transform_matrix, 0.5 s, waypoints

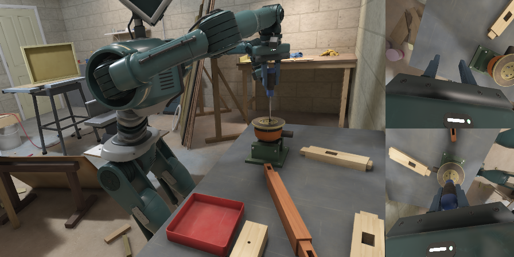R 458 64 1053, 0 0 -100, -95 -32 0, 28. L 456 300 958, 31 0 -95, -3 -100 -1, 46. Base. Camera 464 -837 1227, -30 89 -34, 95 28 -10
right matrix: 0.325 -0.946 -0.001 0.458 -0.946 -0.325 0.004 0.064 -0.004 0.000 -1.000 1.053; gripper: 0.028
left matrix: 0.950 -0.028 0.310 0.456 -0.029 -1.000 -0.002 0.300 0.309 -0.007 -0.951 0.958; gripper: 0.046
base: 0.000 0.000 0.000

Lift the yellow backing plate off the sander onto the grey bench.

right matrix: -0.722 -0.692 0.003 0.457 -0.692 0.722 0.004 0.063 -0.005 0.001 -1.000 1.053; gripper: 0.000
left matrix: 0.951 -0.028 0.309 0.456 -0.029 -1.000 -0.001 0.300 0.309 -0.008 -0.951 0.958
